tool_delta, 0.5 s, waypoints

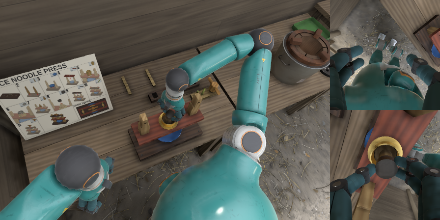R 89 786 380, 1 100 -1, 82 -1 -57, 28, tips 0 -22 145, 12 23 146, -12 23 147. L -113 617 77, 0 100 -1, 35 1 94, 71, tips 0 45 146, 12 -43 147, -12 -43 147. Base. Camera 1020, 8 89 45, 100 -9 0

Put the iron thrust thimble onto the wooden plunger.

R500500510502501500486t500504499i500497499m500496499 L500500500500500500501t500500500i500500500m500500500 B499500500
